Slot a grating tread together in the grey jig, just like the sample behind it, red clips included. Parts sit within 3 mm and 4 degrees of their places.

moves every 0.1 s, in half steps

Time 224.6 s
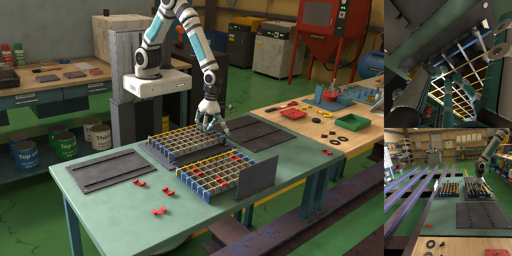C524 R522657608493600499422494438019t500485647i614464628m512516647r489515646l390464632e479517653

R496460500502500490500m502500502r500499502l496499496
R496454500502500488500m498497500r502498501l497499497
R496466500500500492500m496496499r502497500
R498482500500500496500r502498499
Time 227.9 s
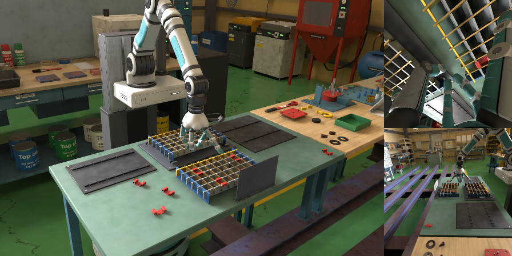C524 R506648542500600501421500439023t500480647i613463629m511516647r488515647l388464630e466518609

R462500403
R462502403
R462502403498502500500
R464502403
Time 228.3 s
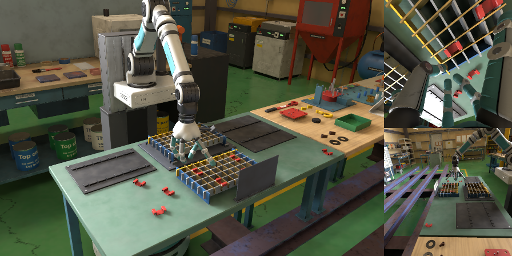C524 R499649520500600500420500440023t500480647i613463629m511516647r488515647l388464630e465525597

R464502403500502500500
R464504403500502500500
R464506403498502500500
R462508405
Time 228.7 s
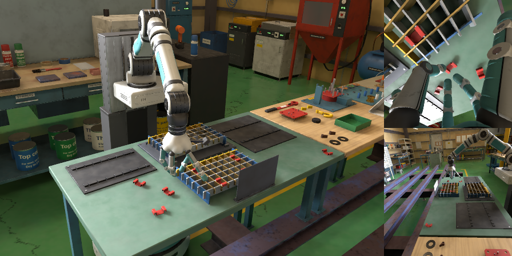C524 R492650501500600501419500441023t500480647i613463629m511516647r488515647l388464630e463536584

R462510405498502500500
R464512405
R469518413
R471524425498502500500
